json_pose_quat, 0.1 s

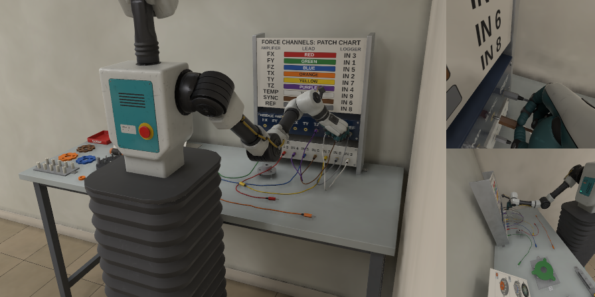R 625 -419 164, 45 6 -89, -3 -100 -8, 0, tips 17 36 107, 19 52 109, 6 45 65, -10 43 57, -21 41 52. Base. Camera -927 -660 736, 84 40 -36, 42 -91 -5
{"arm": {"position": [0.625, -0.419, 0.164], "rotation": [0.035, -0.972, 0.026, -0.231], "gripper": 0.000, "thumb": [0.017, 0.036, 0.107], "index": [0.019, 0.052, 0.109], "middle": [0.006, 0.045, 0.065], "ring": [-0.010, 0.043, 0.057], "little": [-0.021, 0.041, 0.052]}, "base": [0.000, 0.000, 0.000]}

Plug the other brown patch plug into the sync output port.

{"arm": {"position": [0.628, -0.419, 0.169], "rotation": [0.038, -0.968, 0.008, -0.249], "thumb": [0.018, 0.042, 0.104], "index": [0.020, 0.048, 0.106]}}
